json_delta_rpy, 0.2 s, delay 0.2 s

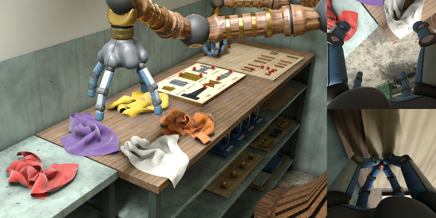R 751 -414 28, 0 0 -100, -60 80 0, 21, tips 0 -20 179, 20 -1 179, 0 20 178, -20 0 178. L 520 799 259, 0 0 -100, 0 -100 0, 195, tips 0 110 179, 110 0 179, 0 -110 179, -110 0 179. Base. Camera -95 1694 746, 43 -79 -43, -87 -49 2

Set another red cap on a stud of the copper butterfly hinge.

{"right": {"grip": 0.07, "thumb": {"thumb_x": 0.0, "thumb_y": 3.2, "thumb_z": 0.0}, "index": {"index_x": -3.5, "index_y": 0.0, "index_z": 0.8}, "middle": {"middle_x": 0.0, "middle_y": -3.6, "middle_z": 0.3}, "ring": {"ring_x": 3.2, "ring_y": 0.0, "ring_z": -0.1}}}
